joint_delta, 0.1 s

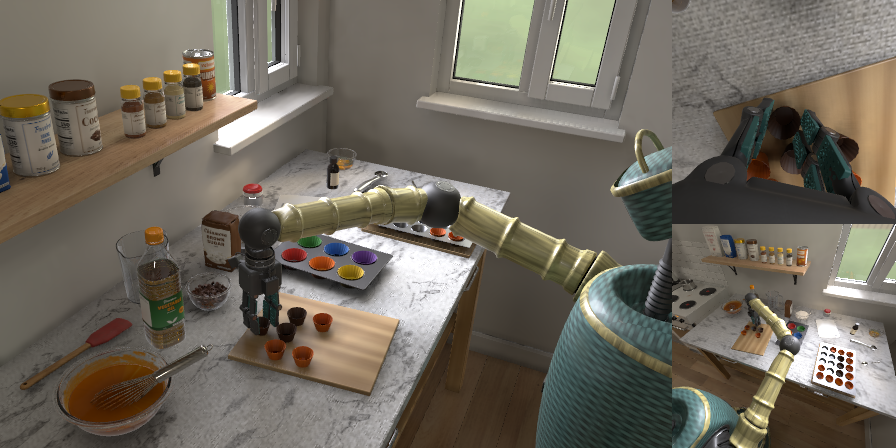R joints 102 0 92 69 100 95 -93, 777 251 49, 0 1 -100, -29 -96 -1, 37. Torso joints 435. Base. Camera 18 1096 913, 49 -73 -48, -82 -57 4

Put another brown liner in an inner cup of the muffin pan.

R508500504498505507500495 B500500500
